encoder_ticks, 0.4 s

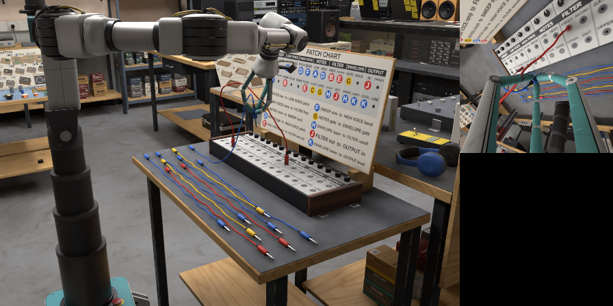R joints 91 46 -97 79 -67 72 -11, 595 -127 238, -1 41 -91, -77 -58 -25, 9, tips 0 -12 199, 7 3 198, -11 7 199. Torso joints 445. Base. Camera -19 -1448 607, 34 88 -34, 93 -37 -2
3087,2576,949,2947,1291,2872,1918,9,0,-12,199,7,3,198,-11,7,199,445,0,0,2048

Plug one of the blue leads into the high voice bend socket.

2946,2481,1005,2737,1412,2822,1740,0,0,-7,197,1,0,195,-3,2,196,445,0,0,2048
